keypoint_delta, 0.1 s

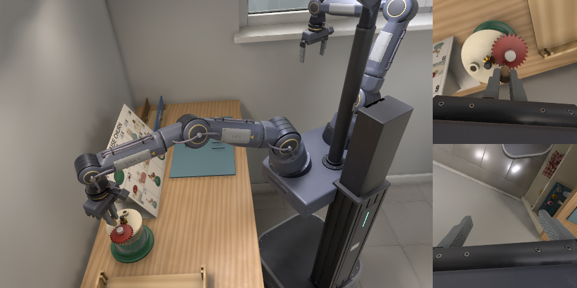R 394 663 1362, 0 100 0, -87 0 -50, 110. L -387 811 610, 0 100 0, -40 0 -91, 14. Base. Camera 1001, -4 65 76, 100 7 0

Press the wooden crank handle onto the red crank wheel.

R500500500 L501503501503500507497500494 B500500500
